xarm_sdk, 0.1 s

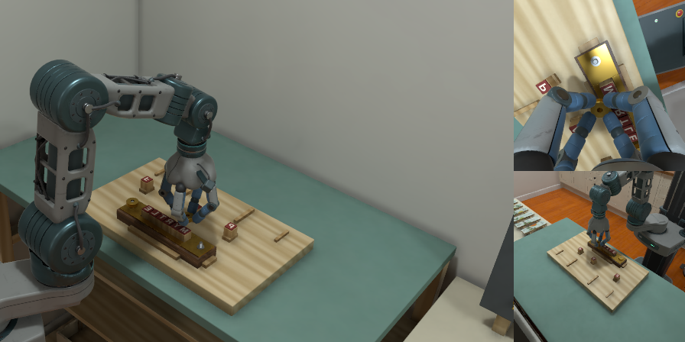R 523 -32 106, 0 1 -100, -48 88 0, 22, tips 0 -20 157, 21 0 157, 0 21 157, -20 0 157. Camera -205 -935 956, 61 59 -53, 74 -67 10
arm.set_servo_cartesian([522.6, -32.3, 106.1, 179.7, 0.4, -151.3])
arm.set_gripper_position(118)
arm.move_thumb(0.0, -19.9, 156.8)
arm.move_index(20.9, 0.0, 156.6)
arm.move_middle(0.0, 21.5, 157.0)
arm.move_ring(-20.5, 0.0, 156.8)

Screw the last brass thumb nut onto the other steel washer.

arm.set_servo_cartesian([515.0, -79.7, 107.1, 180.2, 0.2, -127.8])
arm.set_gripper_position(41)
arm.move_thumb(0.0, -10.6, 152.6)
arm.move_index(6.8, 0.0, 150.2)
arm.move_middle(0.0, 6.9, 150.0)
arm.move_ring(-6.3, 0.0, 150.3)
